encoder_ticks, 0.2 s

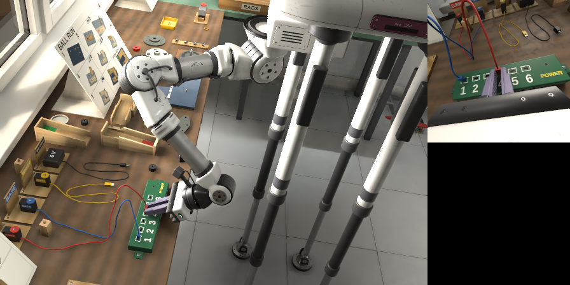R joints -29 96 -134 127 -131 107 -15, 481 312 774, 84 0 -55, 0 -100 0, 11. Torso joints 635. Base. Camera 333 1145 1764, 0 -76 -65, -99 -10 12
1723,3140,525,3490,562,3265,1877,11,635,0,0,2048

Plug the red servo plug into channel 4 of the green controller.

1723,3135,521,3484,558,3257,1877,0,635,0,0,2048
